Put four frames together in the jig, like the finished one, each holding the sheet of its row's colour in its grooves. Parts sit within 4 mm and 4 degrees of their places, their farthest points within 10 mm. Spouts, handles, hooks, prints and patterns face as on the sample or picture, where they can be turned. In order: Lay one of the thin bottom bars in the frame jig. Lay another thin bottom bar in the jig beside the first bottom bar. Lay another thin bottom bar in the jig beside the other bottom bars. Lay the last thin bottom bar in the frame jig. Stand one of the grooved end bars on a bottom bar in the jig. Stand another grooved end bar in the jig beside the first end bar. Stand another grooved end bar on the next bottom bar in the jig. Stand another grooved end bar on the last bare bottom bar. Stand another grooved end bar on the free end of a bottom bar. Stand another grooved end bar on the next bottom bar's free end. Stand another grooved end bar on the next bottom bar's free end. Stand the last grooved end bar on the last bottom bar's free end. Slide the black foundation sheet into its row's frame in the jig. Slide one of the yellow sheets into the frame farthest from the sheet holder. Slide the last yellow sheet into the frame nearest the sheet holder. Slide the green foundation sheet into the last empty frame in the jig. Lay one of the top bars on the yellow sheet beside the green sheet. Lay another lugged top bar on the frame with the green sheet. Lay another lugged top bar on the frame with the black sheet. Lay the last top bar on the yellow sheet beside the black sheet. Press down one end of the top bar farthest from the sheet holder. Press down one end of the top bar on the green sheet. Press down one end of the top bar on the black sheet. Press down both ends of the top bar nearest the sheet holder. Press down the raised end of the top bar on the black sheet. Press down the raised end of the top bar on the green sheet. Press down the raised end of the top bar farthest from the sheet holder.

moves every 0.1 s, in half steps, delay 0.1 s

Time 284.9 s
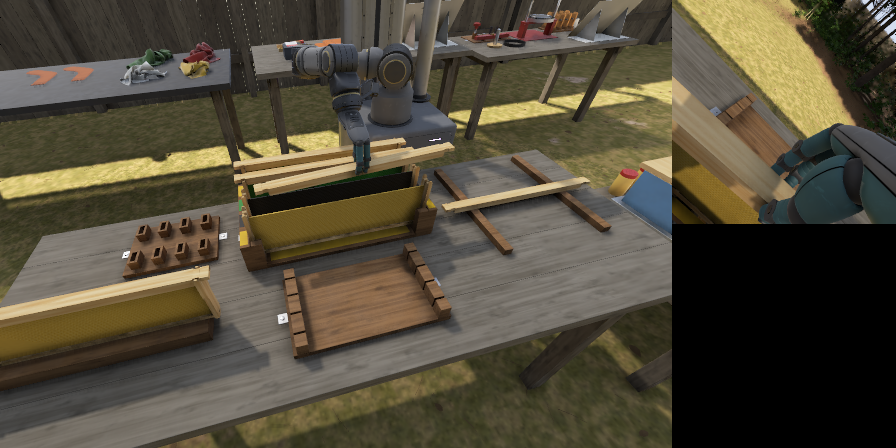C543 R508594402501600501523500403023t510527606i520561608m502562610e474566498

R538500496 B495486500
R542500497 B495485500
R544500495 B495485500
R544500495 B495484499
R546500496 B494484499
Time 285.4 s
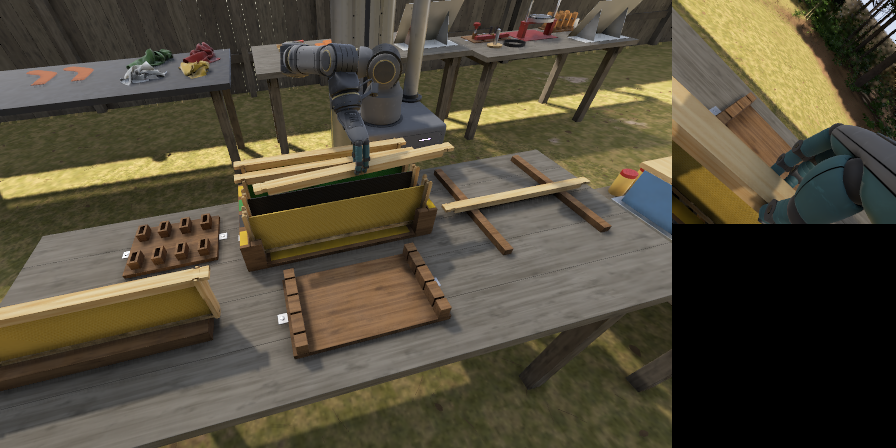C543 R508594402501600501523500403023t510527606i520561608m502562610e466564496

R546498496e504492474 B494483500
R546498496 B494483500
R548498494 B494483500
R548500494 B494484500
R548500496 B495484500
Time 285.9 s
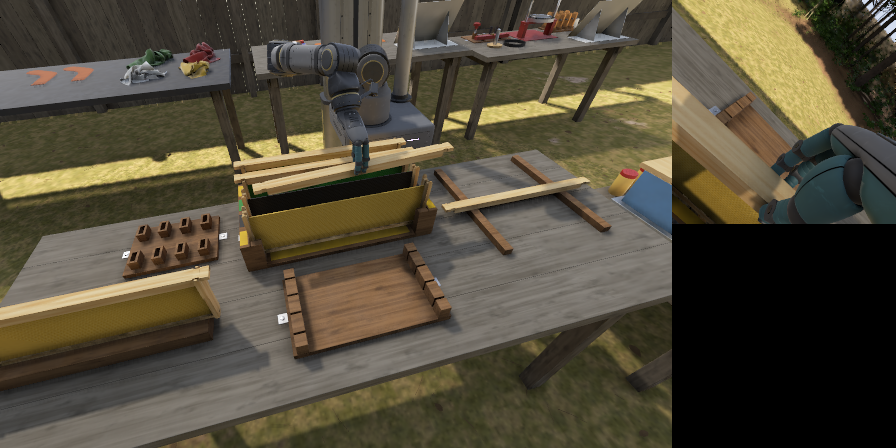C543 R508594402501600501523500403023t510527606i520561608m502562610e458562492

R546500496 B495484500
R544500495 B495484500
R544498495 B494484500
R544498497 B494485500
R542498497 B495486500
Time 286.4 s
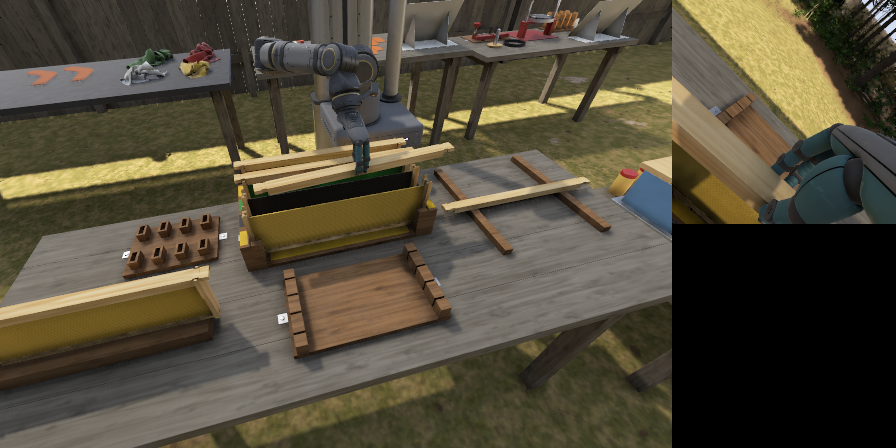C543 R508594402501600501523500403023t510527606i520561608m502562610e450559487

R540500496 B496487500
R538500494e508494471 B496487500
R534500495 B496488500
R531498497 B496489500
R529500498 B496490500
